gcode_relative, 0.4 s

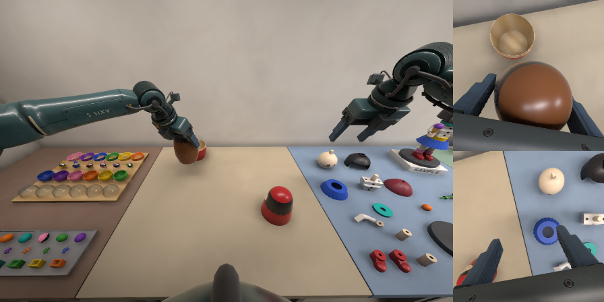R 507 -363 1025, 35 -1 -94, -1 -100 1, 75. L 588 150 957, 41 -21 -89, -44 -90 1, 87. Base. Head 0 36. Camera 117 0 1255, 81 0 -59, 0 -100 0

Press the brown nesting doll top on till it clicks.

T2 G91 G1 X52.7 Y-2.9 Z8.1 A-0.2 B0.0 C10.0 S75.9
